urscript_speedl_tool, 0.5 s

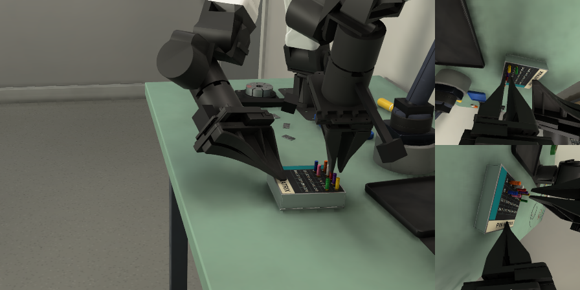R 98 364 768, 44 56 -71, 49 -80 -33, 0. L 172 339 749, -4 92 38, -99 1 -13, 9. Camera 397, 1 39 92, 100 -3 0

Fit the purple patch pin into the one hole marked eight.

speedl(in_tool([0.000, 0.000, 0.000, 0.00, 0.00, 0.00]), a=5) # right
rq_move(255) # right
speedl(in_tool([0.013, -0.003, 0.021, 0.01, 0.00, 0.00]), a=5) # left
rq_move(223) # left
